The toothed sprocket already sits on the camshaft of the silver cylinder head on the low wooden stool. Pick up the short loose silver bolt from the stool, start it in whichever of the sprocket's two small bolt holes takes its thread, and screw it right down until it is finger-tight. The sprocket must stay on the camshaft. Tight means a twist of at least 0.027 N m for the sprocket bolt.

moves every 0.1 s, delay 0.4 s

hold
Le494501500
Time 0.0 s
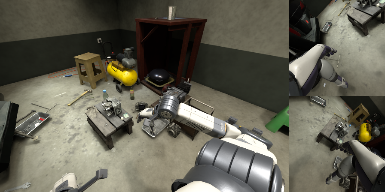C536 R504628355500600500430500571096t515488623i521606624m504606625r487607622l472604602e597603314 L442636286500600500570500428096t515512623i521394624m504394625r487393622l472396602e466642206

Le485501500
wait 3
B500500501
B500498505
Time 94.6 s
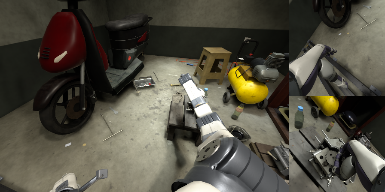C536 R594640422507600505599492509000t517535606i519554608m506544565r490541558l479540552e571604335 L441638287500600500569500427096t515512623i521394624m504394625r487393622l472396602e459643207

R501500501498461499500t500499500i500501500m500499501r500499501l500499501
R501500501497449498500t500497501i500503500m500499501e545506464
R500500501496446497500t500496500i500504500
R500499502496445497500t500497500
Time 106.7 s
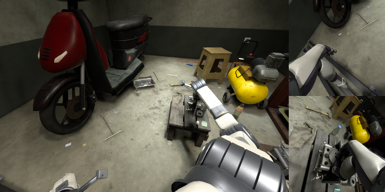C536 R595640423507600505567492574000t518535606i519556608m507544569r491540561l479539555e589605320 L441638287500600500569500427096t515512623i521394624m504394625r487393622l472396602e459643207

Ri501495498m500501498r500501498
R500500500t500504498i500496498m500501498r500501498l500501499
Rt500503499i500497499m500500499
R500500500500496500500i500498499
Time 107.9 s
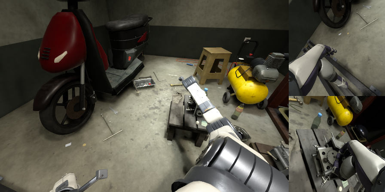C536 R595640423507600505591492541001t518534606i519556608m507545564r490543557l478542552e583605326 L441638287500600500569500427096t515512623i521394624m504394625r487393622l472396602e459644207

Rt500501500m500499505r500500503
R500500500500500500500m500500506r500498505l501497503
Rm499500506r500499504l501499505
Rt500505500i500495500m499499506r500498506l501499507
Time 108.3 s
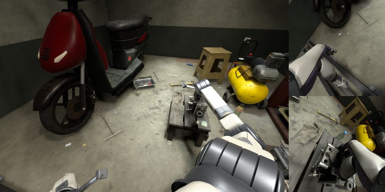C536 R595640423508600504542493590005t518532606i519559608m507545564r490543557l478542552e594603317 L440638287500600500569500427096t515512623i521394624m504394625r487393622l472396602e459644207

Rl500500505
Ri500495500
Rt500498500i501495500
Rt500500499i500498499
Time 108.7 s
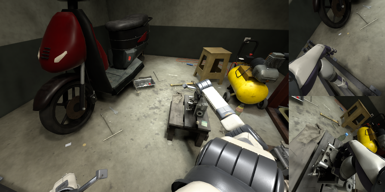C536 R595640423507600505538493592005t518533606i519561608m507544570r490541562l479539555e594603316 L441638287500600500569500427096t515512623i521394624m504394625r487393622l472396602e459644207

Rt500503497i500497497m500501498r500501498l500501498
R500501500t501505497i501496497m500500497r500500497l501500497
Rt500503499i500498499m500500497r500500497l501501497
R500500500501510500500m500500497r500500497l501500497
R500500499502529502500m500500497r500500497
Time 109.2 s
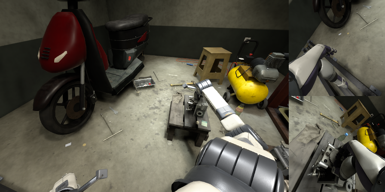C536 R595640423507600505538493592000t518534606i519556608m506543574r490540566l478539560e594603316 L441638287500600500569500427096t515512623i521394624m504394625r487393622l472396602e459644207

R500500499503546503500m500500497l500500498
R500501499504554503500i501497499r500501498e469501530
R499500499504555502500t501504499m500501498l500501499
R499500498503554502500t501504498i501496498m500501498r500501498l500501498
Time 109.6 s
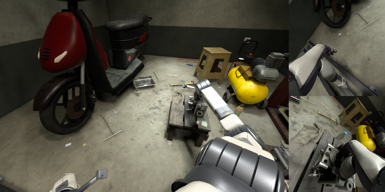C536 R595640423507600505541492591000t518535606i519556608m506543570r490540563l479540556e594604317 L441638287500600500569500427096t515512623i521394624m504394625r487393622l472396602e459644207

R499500499502542502500t501505498m500500497r499501498
R499500499501521501500t501506497i500495497m500500497r499501498l500501498
R500500500500506500500t500504498i500496498r500501498l500501498
R500500500t500503499i500497499m500501499r500501498
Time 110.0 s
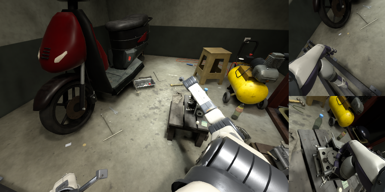C536 R595640423507600506594492534000t517535606i519555608m506544567r490541560l479540554e583605327 L441638287500600500569500427096t515512623i521394624m504394625r487393622l472396602e459644207

Rt500502499i500498499m500500501r500501500l501500500
R500500500500497500500i500499499r500500501l500500501
R501500500499480499500t500501500m500499500
R501500501497461498500t500499500i500501500m500500499r500499500l499500500
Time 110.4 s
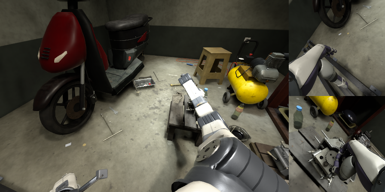C536 R594640422507600505600493507000t518535606i519555608m506544564r490542557l478542552e573603335 L440638287500600500569500427096t515512623i521394624m504394625r487393622l472396602e459644207

R501500501496449497500t500497501i500503500r500500499l500500499
R501500502496445497500t500496500
R501500502496445498500t500497500
R500500501497450498500e529492476
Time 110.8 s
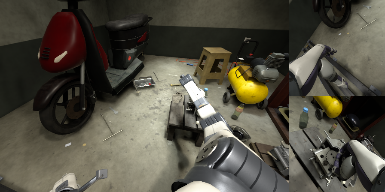C536 R595640422507600505598492516000t518535606i519556608m506544564r490542558l478542552e575604333 L441638287500600500569500427096t515512623i521394624m504394625r487393622l472396602e459644207

R500499501499468499500t500499500
hold
Rt500502500i500502500m500499504r500499502l500500501
R500501500500500500500m500500506r500497503l500500503
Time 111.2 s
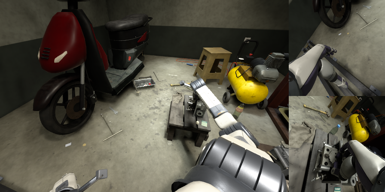C536 R595640423507600504562492578005t518531606i519559608m506544563r490542557l478542551e590604320 L441638287500600500569500427096t515512623i521394624m504394625r487393622l472396602e459644207

Rm500499507r500499506l500499503
R500500500t500505500i500495500m500500507r500500508l501498507
Ri500495500m500500505l501498506
Rt500499500i500495500
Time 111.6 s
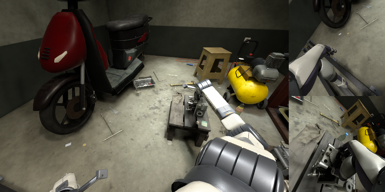C536 R595640423507600505538493592005t518531606i519559608m506544564r490542557l478542552e595603316 L441638287500600500569500427096t515512623i521394624m504394625r487393622l472396602e459644207

Ri501495500
Rt500500499i500499499
Rt500504498i500497498m500500499r500500498l500500499
Rm500500497r500500497l501500497
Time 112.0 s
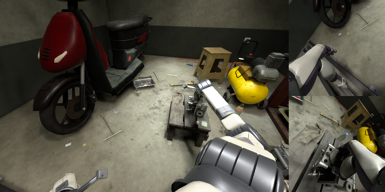C536 R595640423507600505538493592001t518534607i519557608m506543573r490540565l479539558e595603316 L441638287500600500569500427096t515512623i521394624m504394625r487393622l472396602e459644207

Rt500503499
R500500499501510501500m500500497r500500497l501500497
R500501499502529502500m500500497r500500497
R500501499503546502500m500500497l500501498
R500500498504554502500m500500497r500501498
R500500498504555502500t501503499i501496498r499501498l500501498
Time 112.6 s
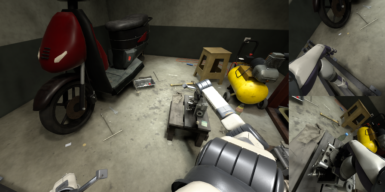C536 R595640423507600505538493592000t517534606i519555608m506543572r490541564l479539558e595603316 L441638287500600500569500427096t515512623i521394624m504394625r487393622l472396602e459644207

R499500499503554502500m500501498r499501498
R499500499502541502500t500503499m500501498r500501497l500501498
R499499499501522501500i500498499r500501498
Ri500497499
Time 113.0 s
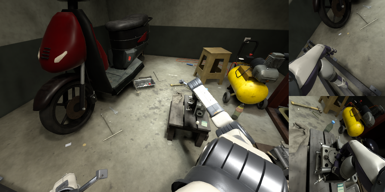C536 R595640423507600505574492567000t517535606i519555608m506544568r490540561l479540555e586605324 L441638287500600500569500427096t515512623i521394624m504394625r487393622l472396602e459644207

Rt500502499i500498499
Rm500500501r500500501l500499501
R500500500500496499500
R501500501499480499500t500501500i500499500m500500501r500500501l501500500e522503485
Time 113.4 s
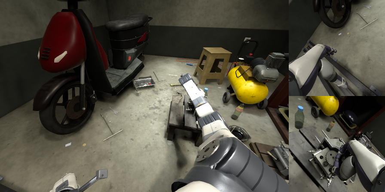C536 R595640422507600505600493507000t518534606i519555608m506545565r490542558l479541553e573603335 L441638287500600500569500427096t515512623i521394624m504394625r487393622l472396602e459643207

R501500501497461498500t500499500i500501500m500500499r500500499l500501499
R501500501496448498500t500496500i500503500m500500499
R500500501496445498500i500504500
R500500502497445498500
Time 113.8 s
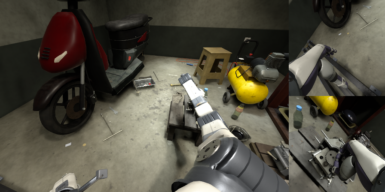C536 R594640422507600505600493507000t518534606i519555608m506545566r490542558l478541553e573603335 L441638287500600500569500427096t515512623i521394624m504394625r487393622l472396602e459644207

R500499502498450498500
R501499501499468498500t500499501
R501499501500487499500
Rt500502500i500502499m500499504r500500502l501498503
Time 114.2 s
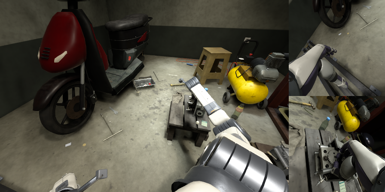C536 R595640423507600504576492565004t518532606i519558608m506545565r490542558l478541552e588604323 L441638287500600500569500427096t515512623i521394624m504394625r487393622l472396602e459644207

Rm500500506l500499502
Rm500500506r500499506l501498503
Rt500505500i500496500m500500506r500498507l500499505
hold
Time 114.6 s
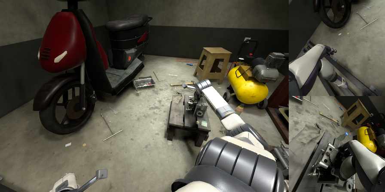C536 R595640423508600505538493592006t518530607i519559608m506544565r490542558l478541552e595603316 L440638287500600500569500427096t515512623i521394624m504394625r487393622l472396602e459644207

Rt500501500i500496500l500500503
Rt500498499i500495500
hold
Rt500499500i500498500
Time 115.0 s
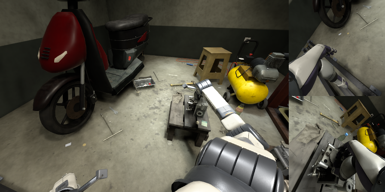C536 R595640423507600505538493592005t518532606i519561607m506544571r490541562l479539555e595603316 L441638287500600500569500427096t515512623i521394624m504394625r487393622l472396602e459643207

Rt500502499i500499498m500500499r500500499
Rt501505498i501497497m500500497r500500497l501501498
Rt500504499i500498499
Ri500497499m500500497r500500497l501500497
R500500499501510501500m500500497r500500497l500500498
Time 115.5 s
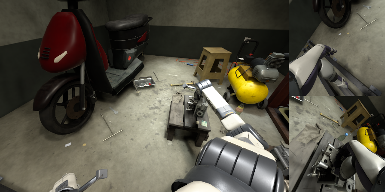C536 R595640423507600505538492592002t518532606i519555608m507544575r490540566l478539559e595603316 L441638287500600500569500427096t515512623i521394624m504394625r487393622l472396602e459643207

R500501499502529502500t501504499i501496499m500500497r500500497l500500498e489503511
R500501499503546502500m500500497r500500497l500500498
R500500498503554502500i501496498m500500497l500501498
R499501498504555503500t500505498i500495498m500500497r500501498l500501498
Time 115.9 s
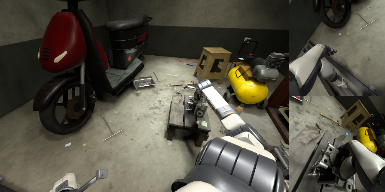C536 R595640423507600505538492592000t517534606i519555607m507544571r490540563l479540557e595603316 L441638287500600500569500427096t515512623i521394624m504394625r487393622l472396602e459643207

R499501499504554503500i500495497m500500497r500501498l500501498
R498500499502541501500t500506497i501494497m500500497r500501498l500501498
R499500499501522500500t501506497m500501498l500501498
R499500499500506500500m500501498r499501498
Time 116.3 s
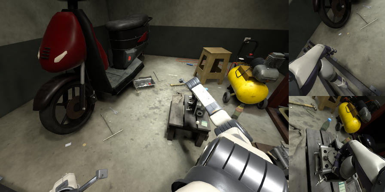C536 R595640423507600505585492552000t518535606i519555608m507544567r490540560l479540554e587604324 L441638287500600500569500427096t515512623i521394624m504394625r487393622l472396602e459643207

R500500500
hold
Rr500502499
R500500500500496500500t500504498i501496497r500501500
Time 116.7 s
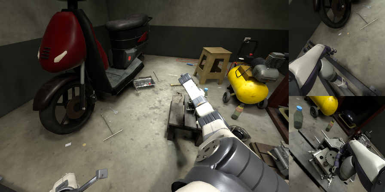C536 R594640422507600505600493506000t518535606i519554608m507544564r490541557l478542552e573602335 L441638287500600500569500427096t515512623i521394624m504394625r487393622l472396602e459643207

R500500501499480499500t500501499i500498499
R501500501497461498500t500499500i500501500r500499500
R501500501496449497500t500497500i500503500r500499500
R501500501496445497500t500496501i500503500e543497465
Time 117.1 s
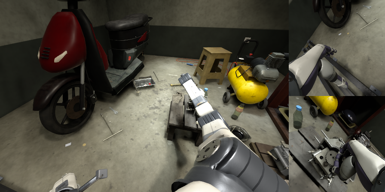C536 R594640422507600505600493507000t518535606i519554608m507545563r490542556l478542551e573602335 L441638287500600500569500427096t515512623i521394624m504394625r487393622l472396602e459643207

R500500502497445498500t500497500
R500499502497451498500
R500499501499468499500t500499500
Ri500502500m500500501
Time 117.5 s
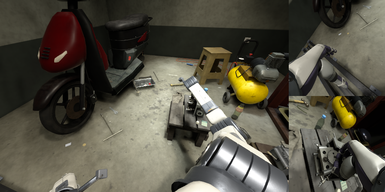C536 R595640423507600504581492558003t518533606i519557608m507545563r490541556l478542551e584604326 L441638287500600500569500427096t515512623i521394624m504394625r487393622l472396602e459643207

Rt500502500i500503500m500499505r500498503l500500503
R501501500500500500500i499503500m500498507r500499506l500499504
Ri499501500m500499507l501497504
Rm499500506r500500503l501498504
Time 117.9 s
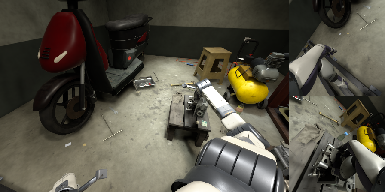C536 R595639423508600505538492592006t518531606i519558608m507545563r490541556l478542551e595602317 L440638287500600500569500427096t515512623i521394624m504394625r487393622l472396602e459643207

Rt500505500i501495500m499501505r500500505l501499505
hold
Rt499500500i501495500l500500502
Rt500498500i500495500
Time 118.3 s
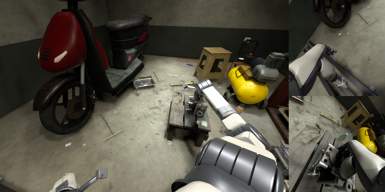C536 R595640423507600505537492593004t518533606i518561608m507543570r490540562l478540555e595602316 L441638287500600500569500427096t515512623i521394624m504394625r487393622l472396602e459643207

Rt500499499i500499499
Rt501503498i500498498m500500499r500500499l500500499
Ri501498497m500500497r500500497l501500497
Rt500502500i500498499
R499500500501511501500t500502500i500497499m500500497r500500497l501500497
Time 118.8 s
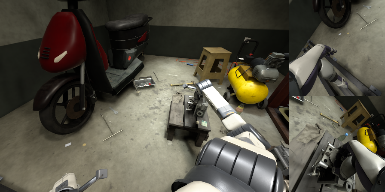C536 R595640423507600505537492593001t517534607i519557608m506544574r490540566l479539560e595602316 L441638287500600500569500427096t515512623i521394624m504394625r487393622l472396602e459643207

R499500499502530502500m500500497r500500497
R500501499503546502500t500503499m500500497l500501498e477503522
R500501499503554502500i501496499m500500497r500501498
R499500499504555502500t501504498i501496498m500500497r500501498l500501498
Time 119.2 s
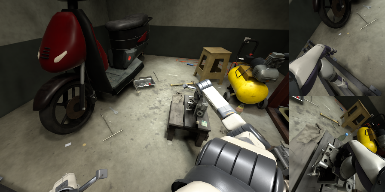C536 R595640423507600505538492592000t518534606i519556607m506544572r490540563l479539557e595602316 L441638287500600500569500427096t515512623i521394624m504394625r487393622l472396602e459643207

R499500498504554503500t501505498i501496498m500500497r500501498l500501498
R499499498503542502500m500500497r500501497l500501498
R499499499501522500500t501506498i501495498m500500497l500501498
Rt501505498m500501498r500501498
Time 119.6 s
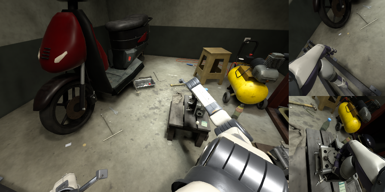C536 R595640423507600505585492551000t517534606i519555608m506544568r490540561l479540555e587604324 L441638287500600500569500427096t515512623i521394624m504394625r487393622l472396602e459644207

Rt501503499i500497499
Rt501502499i500498498m500500501r499501500
R500500500499497500500t500501499i500498499r500500501l500500501
R501500501498481499500t500501500i501499500m500500501
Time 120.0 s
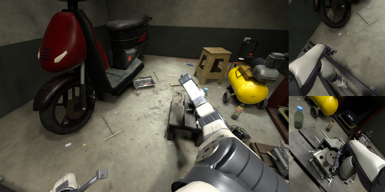C536 R594640422507600505599492507000t517535606i519555608m506544564r490541558l478541552e574603335 L441638287500600500569500427096t515512623i521394624m504394625r487393622l472396602e459644207

R501500501497462499500t500499500i501501500m500500499r501500500l500500499
R501500501497448498500t500497500i500503500r500500499l500500499
R501500501497445497500t500496500i500504500e544497465
R500500502497446497500
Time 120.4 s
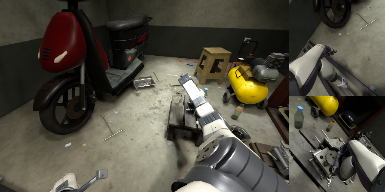C536 R594640422507600505599492510000t518535606i519556608m506544564r490542558l478542552e574602335 L441638287500600500569500427096t515512623i521394624m504394625r487393622l472396602e459644207

R500499502497451498500i500501500
R500499501498468499500
R501499500500487499500
Rt500502500i499502500m500499505r500498503l501498503
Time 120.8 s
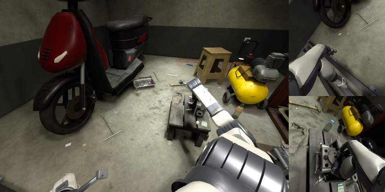C536 R595640423508600505569491572005t518531606i520559609m506544563r490542557l478542551e589603322 L441638287500600500569500427096t515512623i521394624m504394625r487393622l472396602e459644207

Ri499502499m500499507r500499506l500499503
R500501500500500501500m500499507l501498505
Rm500500506r500499503l500499504
Rr500500502l501499504
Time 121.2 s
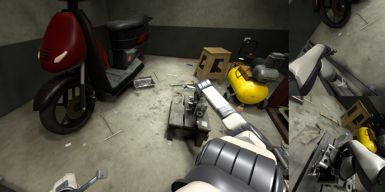C536 R595640423508600505537492592006t518530606i519559609m506544564r490542557l478542552e596601316 L441638287500600500569500427096t515512623i521394624m504394625r487393622l472396602e459644207

Rt500505500i500495500r500500503l500500503
Rm500500501
Ri500495500
Rt500498500i501495500
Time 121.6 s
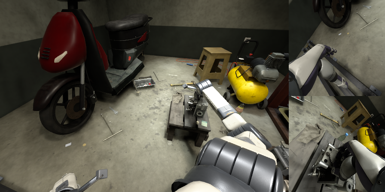C536 R595640423507600505537492592005t518532606i519561608m506543572r490540563l479539557e596601316 L441638287500600500569500427096t515512623i521394624m504394625r487393622l472396602e459644207

Ri500497500
Rt500501498i500499498
Rt500504497i500497497m500500497r500500497l500500497
Rt500502499i500499499l501500497
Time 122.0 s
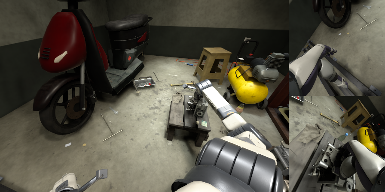C536 R595640423507600505537492592000t518535607i518557608m506543574r490540566l479539559e596602316 L441638287500600500569500427096t515512623i521394624m504394625r487393622l472396602e459644207

R500500500500510500500t500502499i500498499m500500497r500500497
R500500499502530501500t500502500m500500497r500500497l501501498
R500500499503546502500i500497499m500500497
R500500499504553503500r499501498l500501498
R499500499504555503500t501503499i501496499m500501498r499501498
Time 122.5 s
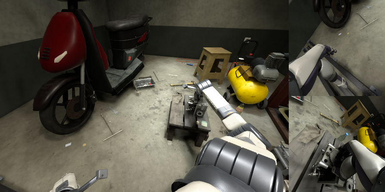C536 R595640423507600505538493592000t518535606i519556607m506543571r491540563l479539557e596602316 L441638287500600500569500427096t515512623i521394624m504394625r487393622l472396602e459644207

R499500498504555503500t501504498m500501498l500500498
R499500499502542502500t501505498i501496498m500500497r500501498l500500498
R499500499501522500500t501506497m500500497r500501498
Rt500505498r500501498l500501498
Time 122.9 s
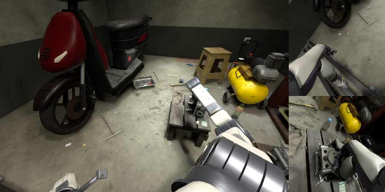C536 R595640423507600505585492552000t517534606i519555607m506543568r490541560l479540555e588604324 L441638287500600500569500427096t515512623i521394624m504394625r487393622l472396602e459644207

Rt500502499i500498499m500501499r500501498
Rm500500501r500501500l501500500
R500500500499497500500i500498499r500500501l500500501
R501500501498480500500t500501500i500499500m500499500r500500501e521501486
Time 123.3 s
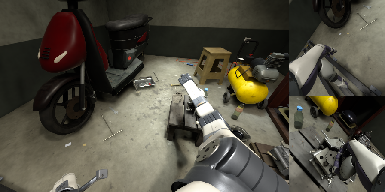C536 R594640422507600505599492507000t518535606i519555608m506544565r490542558l478541553e574602335 L441638287500600500569500427096t515512623i521394624m504394625r487393622l472396602e459644207

R501500501497462499500t500499500i500501500m500500499l499500500
R501500501497450497500t500497501i500503500r500500499l500500499
R500500501497445497500t500496500
R500500501496444497500t500497500i500502500
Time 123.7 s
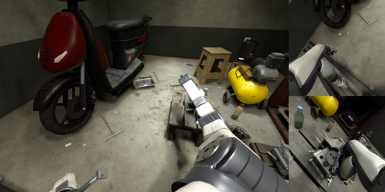C536 R594640422507600505599492508000t518535606i519555608m506544565r490542558l479541552e574602335 L441638287500600500569500427096t515512623i521394624m504394625r487393622l472396602e459644207

R500500502497450498500
R501499502499467499500
hold
R500500500500497500500t500502500i500502500m500500504r500499502l500500501
